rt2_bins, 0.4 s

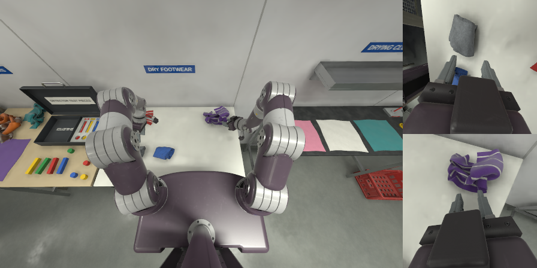R 527 -169 947, 59 40 -70, 55 -83 -1, 36. L 405 374 969, -36 23 -90, 92 -4 -38, 60. Base. Head 0 60. Camera 10 0 1690, 50 0 -87, 0 -100 0

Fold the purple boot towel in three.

0 132 134 122 157 135 90 166 128 128 128 128 128 128 91 128 128 128 128 128
